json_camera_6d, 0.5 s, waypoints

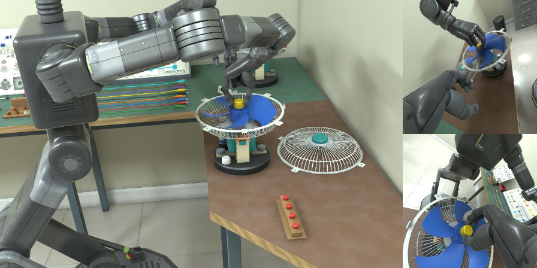R 106 -96 1203, 7 88 47, -94 -10 33, 23, tips 15 27 124, 24 65 125, 6 65 126, -10 43 56, -22 42 51. L 70 -229 1399, 8 88 47, -60 -34 73, 37, tips 15 -21 124, 24 -72 125, 6 -73 125, -10 -40 66, -21 -39 60. Camera 688, -7 -88 -47
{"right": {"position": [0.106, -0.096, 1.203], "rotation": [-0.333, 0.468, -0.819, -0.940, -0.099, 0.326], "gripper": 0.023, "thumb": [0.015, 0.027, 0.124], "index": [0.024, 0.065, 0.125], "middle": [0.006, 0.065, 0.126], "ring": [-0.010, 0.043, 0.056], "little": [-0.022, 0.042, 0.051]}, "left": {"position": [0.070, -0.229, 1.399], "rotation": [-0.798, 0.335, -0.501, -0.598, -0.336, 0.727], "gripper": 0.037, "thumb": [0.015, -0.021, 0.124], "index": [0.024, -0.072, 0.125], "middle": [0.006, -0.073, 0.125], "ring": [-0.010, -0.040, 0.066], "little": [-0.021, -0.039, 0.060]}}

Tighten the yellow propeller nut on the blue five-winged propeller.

{"right": {"position": [0.106, -0.097, 1.203], "rotation": [0.659, 0.309, -0.686, -0.748, 0.362, -0.555], "gripper": 0.034, "thumb": [0.015, 0.022, 0.124], "index": [0.024, 0.070, 0.125], "middle": [0.006, 0.071, 0.125], "ring": [-0.010, 0.042, 0.059], "little": [-0.022, 0.041, 0.053]}, "left": {"position": [0.070, -0.229, 1.399], "rotation": [-0.798, 0.332, -0.503, -0.598, -0.329, 0.731], "gripper": 0.037, "thumb": [0.015, -0.020, 0.124], "index": [0.023, -0.071, 0.125], "middle": [0.006, -0.073, 0.125], "ring": [-0.010, -0.040, 0.066], "little": [-0.021, -0.039, 0.060]}}
